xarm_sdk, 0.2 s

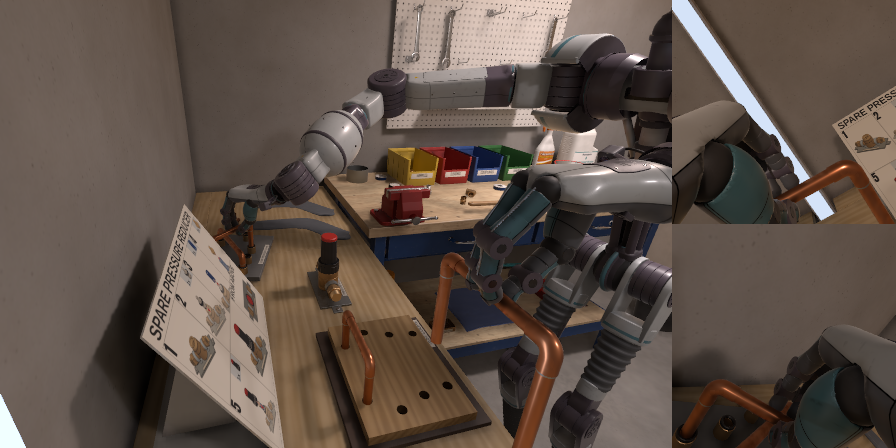R 865 -490 974, 24 -32 -92, 51 -76 40, 10, tips 21 44 153, 34 74 155, 9 74 155. L 737 252 1201, 49 -9 -87, -85 14 -50, 10, tips 21 -42 153, 33 -72 155, 9 -73 154. Base. Camera 1013 456 1394, -40 -82 -40, -91 42 3
right.set_servo_cartesian([865.0, -490.1, 973.8, 156.3, -0.9, 34.0])
right.set_gripper_position(72)
right.move_thumb(21.1, 43.6, 153.4)
right.move_index(33.9, 73.9, 154.5)
right.move_middle(8.5, 74.2, 154.7)
left.set_servo_cartesian([736.6, 252.0, 1201.4, -150.0, -0.4, -99.7])
left.set_gripper_position(70)
left.move_thumb(20.9, -41.8, 153.0)
left.move_index(33.1, -71.6, 154.7)
left.move_middle(8.9, -72.5, 153.9)
base.move(0.0, 0.0, 0.0)

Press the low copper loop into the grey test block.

right.set_servo_cartesian([865.1, -490.2, 967.9, 156.4, -0.9, 34.0])
right.set_gripper_position(0)
right.move_thumb(23.4, 65.1, 145.8)
right.move_index(32.2, 63.7, 151.1)
right.move_middle(8.2, 64.0, 149.7)
left.set_servo_cartesian([736.1, 252.1, 1202.1, -150.0, -0.4, -99.7])
left.set_gripper_position(0)
left.move_thumb(24.6, -62.8, 146.0)
left.move_index(31.1, -59.9, 150.5)
left.move_middle(8.4, -65.4, 150.8)
base.move(-0.2, 0.1, 0.0)
